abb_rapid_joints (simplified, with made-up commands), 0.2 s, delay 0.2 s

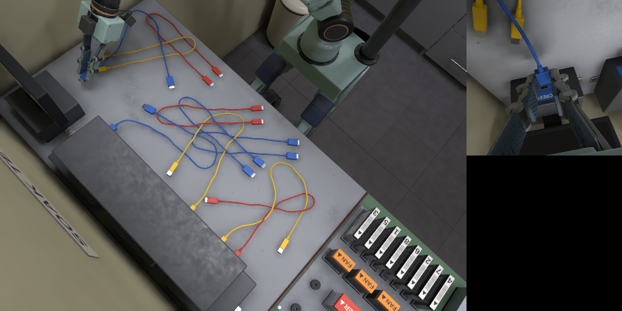R joints 45 43 15 63 17 49 -49, 678 -364 894, 58 4 -82, -7 100 0, 19. Torso joints 164. Base. Camera 851 229 1786, -31 -15 -94, -69 71 12
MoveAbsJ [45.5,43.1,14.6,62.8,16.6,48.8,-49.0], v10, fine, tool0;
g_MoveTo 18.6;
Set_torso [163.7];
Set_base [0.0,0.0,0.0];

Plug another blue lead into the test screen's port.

MoveAbsJ [41.5,47.3,12.1,58.1,15.1,46.3,-43.7], v100, fine, tool0;
g_MoveTo 0.0;
